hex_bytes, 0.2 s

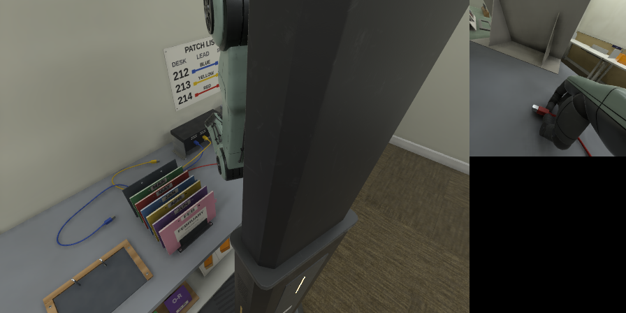R 51 752 883, 6 96 29, 100 -4 -8, 0, tips 22 42 129, 25 67 131, 8 54 75, -14 52 67. Base. Camera 1552, 0 67 74, 100 0 0

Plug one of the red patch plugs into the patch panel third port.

7FD7FB81C7F57F4804FFF80080080080E80E802800800800800800800800800800
